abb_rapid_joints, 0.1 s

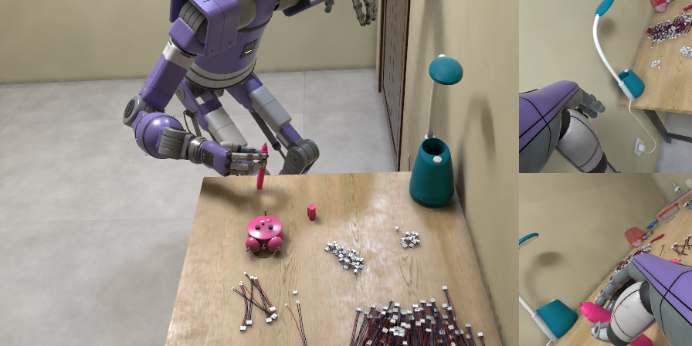R joints 15 36 34 115 102 -36 18, 494 -348 89, 55 81 -21, 84 -51 20, 19, tips 15 28 124, 23 62 126, 6 62 125, -10 43 56. L joints 158 21 -75 108 88 -104 86, 454 -15 313, 0 0 -100, -100 0 0, 96, tips 15 12 123, 21 -106 124, 4 -106 125, -13 -107 122. Torso joints 247. Camera 1414 -1057 913, -64 49 -60, 65 75 -9
T_ROB_R: MoveAbsJ [15.0,35.6,33.6,114.6,102.3,-35.7,18.3], vmax, fine, tool0;
T_ROB_R: g_MoveTo 19.1;
T_ROB_R: Set_thumb [15.4,27.7,124.3];
T_ROB_R: Set_index [23.5,61.9,125.8];
T_ROB_R: Set_middle [5.8,61.8,124.8];
T_ROB_R: Set_ring [-10.1,43.0,55.7];
T_ROB_L: MoveAbsJ [157.6,20.8,-74.7,108.1,88.1,-104.3,86.4], vmax, fine, tool0;
T_ROB_L: g_MoveTo 96.0;
T_ROB_L: Set_thumb [15.1,12.0,123.1];
T_ROB_L: Set_index [21.1,-105.7,124.2];
T_ROB_L: Set_middle [4.0,-106.2,125.3];
T_ROB_L: Set_ring [-12.5,-106.9,121.6];
Set_torso [246.8];

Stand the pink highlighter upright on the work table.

T_ROB_R: MoveAbsJ [12.9,34.3,31.0,118.1,94.8,-26.6,31.3], vmax, fine, tool0;
T_ROB_R: g_MoveTo 4.5;
T_ROB_R: Set_thumb [16.2,37.5,121.9];
T_ROB_R: Set_index [22.8,56.8,124.4];
T_ROB_R: Set_middle [5.6,57.1,122.7];
T_ROB_R: Set_ring [-10.1,42.6,55.7];
